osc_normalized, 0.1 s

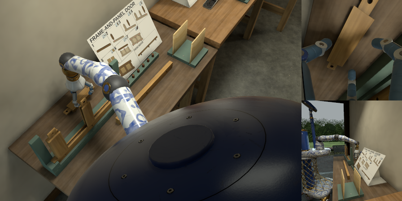R 670 -187 57, 0 0 -100, -100 -5 0, 83, tips 0 -49 147, 43 25 147, -43 25 146. Base. Camera -117 275 1242, 35 -45 -82, -79 -61 0

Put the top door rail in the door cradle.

[0.012, -0.010, -0.066, 0.007, -0.021, 0.000, -0.16, 0.000, 0.009, 0.000, -0.010, -0.003, 0.000, 0.007, -0.007, 0.000, 0.000, 0.000, 0.000]
